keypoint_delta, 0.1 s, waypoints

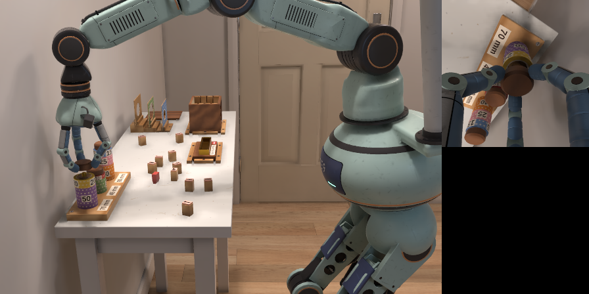R -308 380 1039, 0 100 0, -100 0 3, 34, tips 0 -22 146, 22 13 146, -23 13 147. Camera 501, -1 32 95, 100 2 0

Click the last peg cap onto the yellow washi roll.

R498504500486500501515500500t500519491i473486485m528485484
